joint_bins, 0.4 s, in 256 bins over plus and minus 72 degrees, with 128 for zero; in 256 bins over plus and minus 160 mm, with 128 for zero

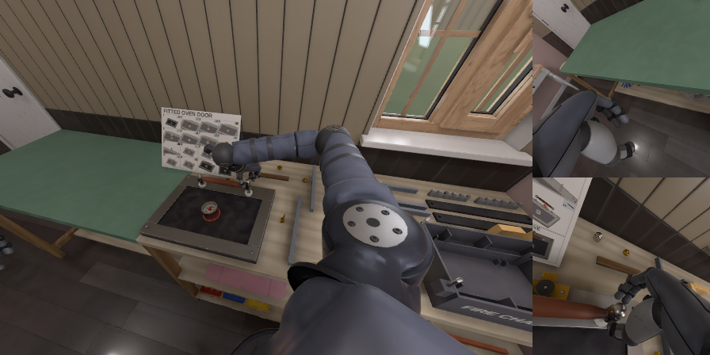R joints 76 63 -88 104 52 -105 126, 497 -426 101, -1 0 -100, 7 -100 0, 34, tips 15 22 125, 23 71 125, 6 71 125, -10 40 65, -22 40 58. L joints 74 29 -64 61 59 -63 16, 739 207 152, 0 0 -100, -97 22 0, 29, tips 15 -24 125, 24 -69 125, 6 -69 126, -10 -40 66, -21 -39 60. Torso joints 662. Base. Head -51 42. Camera 104 -64 600, 47 -57 -67, -77 -63 0

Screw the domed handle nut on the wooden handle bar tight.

125 152 127 144 115 180 63 92 128 128 128 128 128 128 128 128 128 128 128 128 128 127 129 128 128 128 127 128 128 128 79 128 128 128 128 128 128 128 128 128 128 128 128 128 128 128 128 128 128 128 128 128
